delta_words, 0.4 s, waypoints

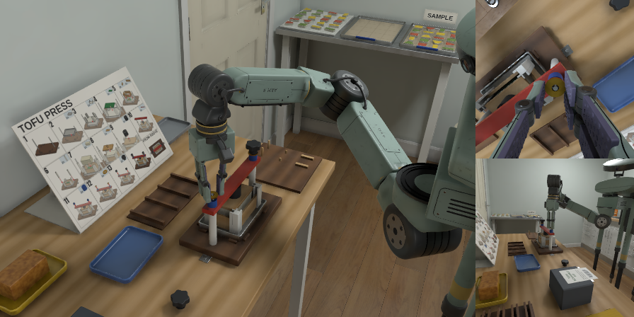R -47 624 850, 0 100 0, -90 0 -43, 23. Base. Camera 802, 1 54 84, 100 -1 0

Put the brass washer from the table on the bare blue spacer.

R down 8 away 1 tipaway 0 close 11 B500500500
